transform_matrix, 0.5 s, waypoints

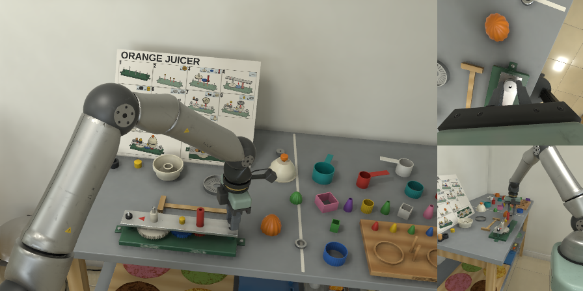R 450 -356 79, 0 0 -100, -93 -36 0, 27. Base. Camera -473 -351 990, 81 4 -59, 9 -99 5
matrix: 0.361 -0.933 0.000 0.450 -0.933 -0.361 0.002 -0.356 -0.002 -0.001 -1.000 0.079; gripper: 0.027
base: 0.000 0.000 0.000

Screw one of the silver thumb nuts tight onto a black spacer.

matrix: -0.689 -0.725 0.002 0.450 -0.725 0.689 0.001 -0.356 -0.002 0.000 -1.000 0.078; gripper: 0.017
